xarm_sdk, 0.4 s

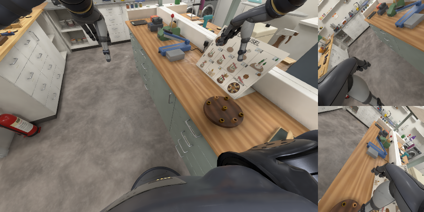R 432 -383 329, 0 0 -100, 100 0 0, 96, tips 15 -12 123, 21 106 124, 4 106 125, -13 107 122, -28 104 102. L 543 44 336, 0 0 -100, -100 0 0, 96, tips 15 12 123, 21 -106 124, 4 -106 125, -13 -107 122, -28 -104 102. Base. Head -16 53. Camera 117 -21 521, 57 -17 -80, -28 -96 0
right.set_servo_cartesian([431.6, -383.5, 328.5, 179.7, 0.0, 89.9])
right.set_gripper_position(850)
right.move_thumb(14.9, -12.0, 123.1)
right.move_index(21.1, 105.6, 124.2)
right.move_middle(3.9, 106.3, 125.3)
right.move_ring(-12.6, 106.7, 121.6)
right.move_little(-28.2, 104.4, 102.2)
left.set_servo_cartesian([542.7, 43.6, 335.8, -179.8, 0.0, -89.9])
left.set_gripper_position(850)
left.move_thumb(15.1, 12.0, 123.1)
left.move_index(21.1, -105.7, 124.2)
left.move_middle(4.0, -106.2, 125.3)
left.move_ring(-12.5, -106.9, 121.6)
left.move_little(-28.1, -104.4, 102.2)
base.move(0.0, 0.0, 0.0)
head.move(-16.4, 53.4)

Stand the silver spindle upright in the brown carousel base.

right.set_servo_cartesian([434.7, -383.6, 327.2, 180.0, 0.0, 89.9])
left.set_servo_cartesian([545.9, 42.7, 333.7, -180.0, 0.0, -90.0])
base.move(1.6, 0.0, -4.8)
